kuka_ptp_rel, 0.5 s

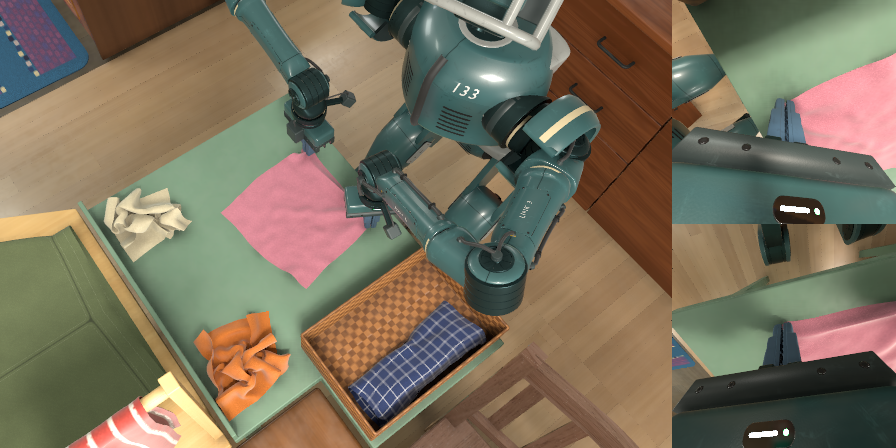R joints 99 46 -108 136 -94 78 -91, 299 -147 18, 0 0 -100, 0 100 0, 2. L joints 107 25 -114 128 93 -68 158, 301 65 18, -1 0 -100, 86 -52 -1, 2. Torso joints 248. Base. Camera 734 437 1212, -28 -31 -91, -79 61 4

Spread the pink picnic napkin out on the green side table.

R: PTP_REL {A1 -0.86, A2 0.01, A3 -0.62, A4 -0.16, A5 -1.28, A6 -0.46, A7 0.05}
R: GRIP(0.0)
L: PTP_REL {A1 -0.50, A2 -0.18, A3 -0.37, A4 -0.16, A5 -0.68, A6 0.25, A7 0.19}
L: GRIP(0.0)
